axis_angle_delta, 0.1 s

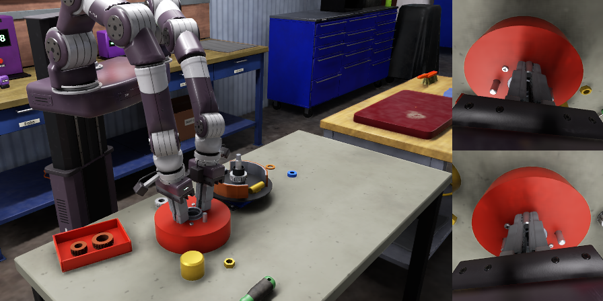R 380 -229 70, 5 14 -99, -94 35 0, 11. L 409 -151 70, -5 -14 -99, 94 -34 0, 11. Base. Camera 869 -1058 668, -36 84 -40, 92 39 -1

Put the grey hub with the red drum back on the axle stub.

right position: 0.4 0.8 0.0; rotation: 0.98 0.18 0.10 0.4; gripper: 0.0
left position: -0.2 -0.8 0.1; rotation: -1.00 0.03 -0.05 0.3; gripper: 0.0
base: 0.0 0.0 0.0
